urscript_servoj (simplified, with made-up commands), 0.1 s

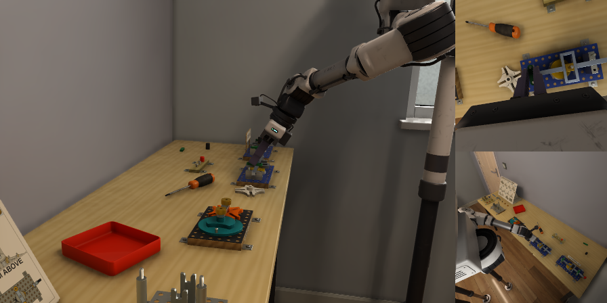R joints -108 90 121 140 145 56 -67, 552 211 70, 48 15 -86, 29 -96 -1, 10. Torso joints 622. Base. Camera 108 1233 350, 45 -87 -23, -89 -46 3
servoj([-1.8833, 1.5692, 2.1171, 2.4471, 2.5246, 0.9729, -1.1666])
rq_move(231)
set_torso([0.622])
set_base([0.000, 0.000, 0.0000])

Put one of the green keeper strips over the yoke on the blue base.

servoj([-1.8826, 1.5555, 2.1303, 2.4378, 2.5411, 0.9716, -1.1654])
rq_move(255)
set_base([0.000, 0.000, 0.0001])
